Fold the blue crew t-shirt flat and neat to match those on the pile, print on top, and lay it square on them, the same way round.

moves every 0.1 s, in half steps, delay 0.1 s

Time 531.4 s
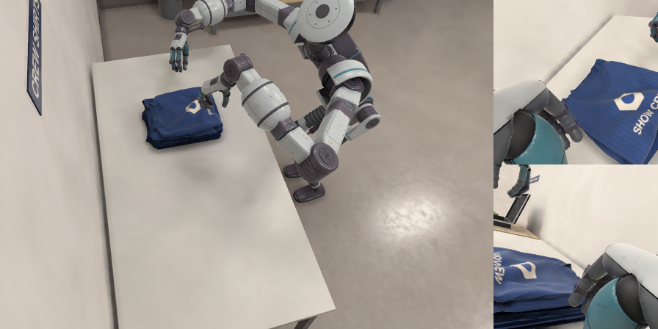C555 R444846640509584447460454420035t522530653i530586654m506586654e533825762 L492805540515599504598486490036t521470653i530414655m506414655e585786456

R491472474516516493500 L454520498498492502500
R489472470518516493500e484486491 L452522498498492504500e476502511
R489474468518518495500e471472481 L450524496498492504500t500499500e478502511
R489476466518518495500t500502500i500499500 L450526496498492504500e474506511
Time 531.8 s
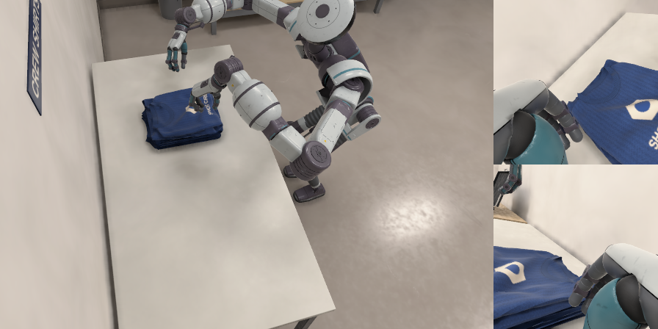C555 R442841635508589456449466421035t522530653i530586654m506586654e528821760 L482810539514599504599487495036t521470653i530414655m506414655e580787459

R488478464518520493500t500506499i500497500m500498500 L448528498498492504500e471508513
R488482462520520493500t499500500i500501500m500500501 L448528498498492504500
R486486463520520495500t500498500i500501500m500501500 L448528500498490504500
R484490463518520495500i500501500m500501500 L448530500496490504500
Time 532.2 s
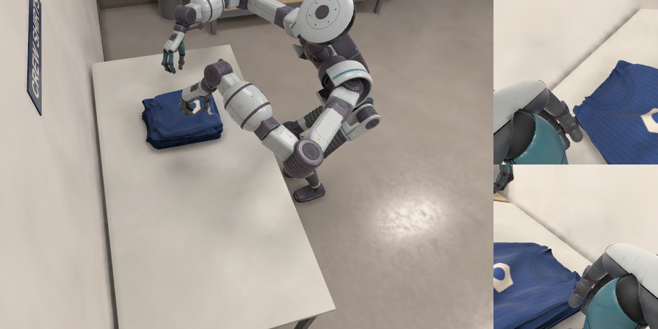C555 R439837628508594467436479426032t521533653i530585654m506585655e521816754 L471815539512599504599488501035t521469653i530414655m506414655e574789462

R484496461518520495500t500499500i500499500 L450530500496492504500i500501500m500501500
R484498459516518497500m500499500 L450532502498492504500
R484500457516518501500 L450532500498492504500e475508515
R484502457514518501500 L452534502498492504500e473508517
